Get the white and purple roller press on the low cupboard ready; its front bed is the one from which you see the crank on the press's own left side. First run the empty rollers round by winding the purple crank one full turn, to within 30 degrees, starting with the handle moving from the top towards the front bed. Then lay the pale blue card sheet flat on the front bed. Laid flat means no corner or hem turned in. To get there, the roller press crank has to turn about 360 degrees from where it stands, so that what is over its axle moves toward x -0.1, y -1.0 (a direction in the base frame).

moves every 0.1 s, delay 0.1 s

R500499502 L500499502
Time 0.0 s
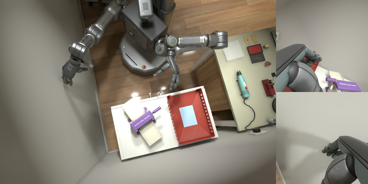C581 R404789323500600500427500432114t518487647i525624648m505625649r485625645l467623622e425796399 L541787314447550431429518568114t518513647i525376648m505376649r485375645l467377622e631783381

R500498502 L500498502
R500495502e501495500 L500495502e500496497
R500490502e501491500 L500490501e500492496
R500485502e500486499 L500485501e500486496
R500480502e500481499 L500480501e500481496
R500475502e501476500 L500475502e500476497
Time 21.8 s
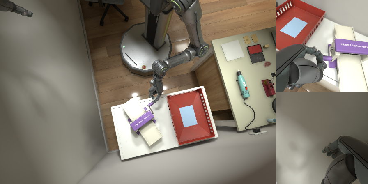C581 R404631323500600500427500431114t518487647i525624648m505625649r485625645l467623622e425639399 L516816299436573477430456556000t539408613i534370645m506452576r489455570l474455565e600790372

L496531508i499501500
L499531505
L502531500
L505531496500499501500
L508529491501498501500
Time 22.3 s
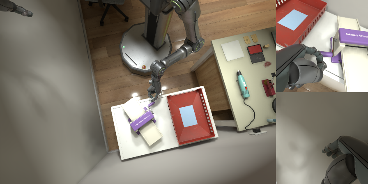C581 R404631323500600500427500431114t518487647i525624648m505625649r485625645l467623622e425639399 L515828301436573477430456556000t539408613i533372645m506452576r489455570l474455565e595794383

L511528488502497501500i500498500
L513527484502496501500
L515525481503495502500i501497499
L516519477503494502500i501497499
L517511475504493503500i501496499
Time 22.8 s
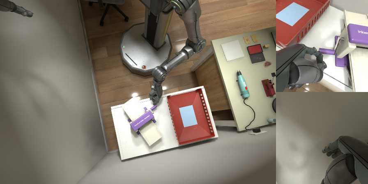C581 R404631323500600500427500431114t518487647i525624648m505625649r485625645l467623622e425639399 L519840295435572476429453552000t539408613i534371645m506452576r489455570l474455565e597793381

L516503473505492502500i501496499
L516498472506492502500i500497499
L516496471506493500500
L517496472506495499500i501498498
L518494474503499497500
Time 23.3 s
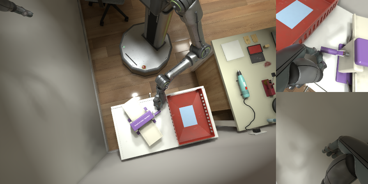C581 R404631323500600500427500431114t518487647i525624648m505625649r485625645l467623622e425639399 L525842284436573475425448541000t539408613i533369645m506452576r489455570l474455565e602788369

L519490477500503497500
L519485483495508497500
L518480489491512497500
L517476496488515497500i502499500
L514474500487516496500i502500500
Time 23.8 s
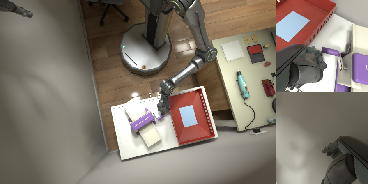C581 R404631322500600500427500431114t518487647i525624648m505625649r485625645l467623622e425639399 L533838277437574477426452547000t539408613i534367643m506452576r489455570l474455565e609781360

L511473504488515495500
L507472506490514495500i502501500
L503471508492511496500
L499471510495508497500i501500500
L496472513i499501501
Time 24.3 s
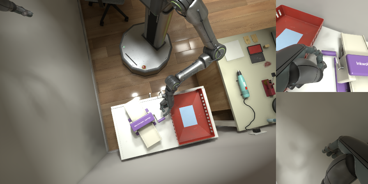C581 R404631323500600500427500432114t518487647i525624648m505625649r485625645l467623622e425639399 L536827278437575479435464566000t539408613i535369644m506452576r489455570l474455565e619774361

L492472516498502499500
L490473518
L488476520
L488480519
L489485516
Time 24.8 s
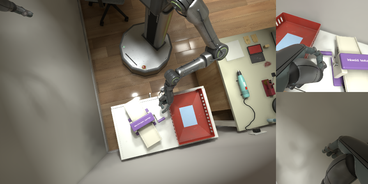C581 R404631323500600500427500431114t518487647i525624648m505625649r485625645l467623622e425639399 L533817284438575479436466569000t539408613i534370645m506452576r489455570l474455565e621771361

L493490511
hold
hold
hold
hold
L504503502502498501500
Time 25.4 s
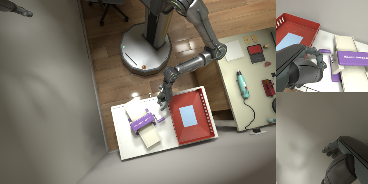C581 R404631323500600500427500431114t518487647i525624648m505625649r485625645l467623622e425639399 L531814287438575479436466569000t539408613i534370645m506452576r489455570l474455565e620773362

L509508502504496503500
L515515500507493505500
L518520495509490507500
L517523487510488507500
L513525478511487508500
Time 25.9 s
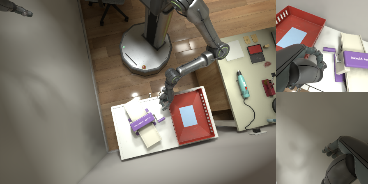C581 R404631323500600500427500431114t518487647i525624648m505625649r485625645l467623622e425639399 L535819286435573480433458561000t539408613i534370645m506452576r489455570l474455565e623771362

L507526473511487508500
L503527471510488507500
L497527475508491505500
L493526479505494503500
L490524485503496502500
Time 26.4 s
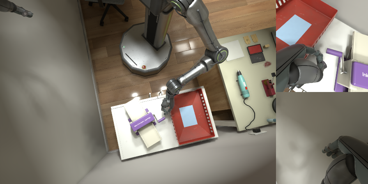C581 R404631323500600500427500431114t518487647i525624648m505625649r485625645l467623622e425639399 L537830276431570479430444543000t539408613i534370645m506452576r489455570l474455565e620770355

L490521488
L494512490499500501500
L500503492497502501500
L505493494495504501500
L507488497493506502500
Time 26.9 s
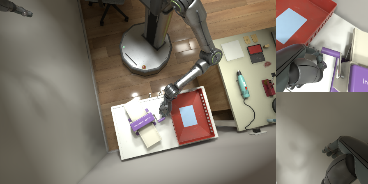C581 R404631323500600500427500431114t518487647i525624648m505625649r485625645l467623622e425639399 L534836271430568479431442543000t539408613i534370645m506452576r489455570l474455565e613775354

L508484499491508502500
L508482501489509501500
L508479503487511500500
L508477505486513498500i502500500
L506476508486513497500
